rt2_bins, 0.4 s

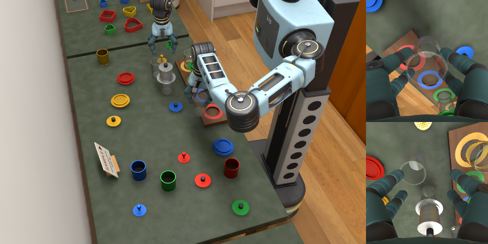R 455 -238 146, 0 0 -100, -99 11 0, 66, tips 19 -41 131, 19 41 131, -19 41 131, -19 -41 131. L 361 66 122, 1 0 -100, 88 -48 1, 38, tips 19 26 131, 19 -28 131, -19 -28 131, -19 27 131. Base. Camera 610 1059 1128, -12 -66 -74, -98 18 0

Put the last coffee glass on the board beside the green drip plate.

0 142 130 107 128 129 130 103 128 128 128 128 128 128 128 128 128 128 128 128 96 117 120 127 128 135 202 128 128 128 128 128 128 128 128 128 128 128 128 128 128 128
